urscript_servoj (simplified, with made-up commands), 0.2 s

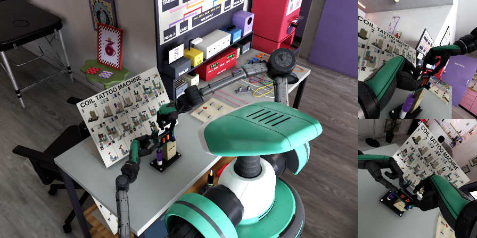R joints -32 133 48 126 81 -52 68, 465 -118 1082, 4 1 -100, 98 19 4, 6, tips 8 32 125, 23 62 126, 6 44 72, -10 41 65, -21 41 57. L joints 27 29 -34 105 121 -29 -17, 465 -53 1055, -18 -97 -15, -84 23 -49, 1, tips 15 -35 125, 16 -59 125, 7 -44 74, -10 -40 66, -22 -39 60. Torso joints 274. Base. Camera -223 566 1950, 51 -56 -65, -74 -67 0
right: servoj([-0.5523, 2.3185, 0.8403, 2.1915, 1.4155, -0.9147, 1.1905])
right: rq_move(238)
right: set_thumb([0.008, 0.032, 0.125])
right: set_index([0.023, 0.062, 0.126])
right: set_middle([0.006, 0.044, 0.072])
right: set_ring([-0.010, 0.041, 0.065])
right: set_little([-0.021, 0.041, 0.057])
left: servoj([0.4708, 0.5107, -0.6009, 1.8344, 2.1166, -0.5144, -0.2984])
left: rq_move(252)
left: set_thumb([0.015, -0.035, 0.125])
left: set_index([0.016, -0.059, 0.125])
left: set_middle([0.007, -0.044, 0.074])
left: set_ring([-0.010, -0.040, 0.066])
left: set_little([-0.022, -0.039, 0.060])
set_torso([0.274])
set_base([0.000, 0.000, 0.0000])

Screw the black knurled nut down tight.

right: rq_move(255)
right: set_thumb([0.004, 0.039, 0.125])
right: set_index([0.027, 0.055, 0.126])
right: set_middle([0.006, 0.044, 0.071])
right: set_ring([-0.010, 0.041, 0.064])
left: set_little([-0.021, -0.039, 0.059])
set_base([0.000, 0.000, -0.0002])
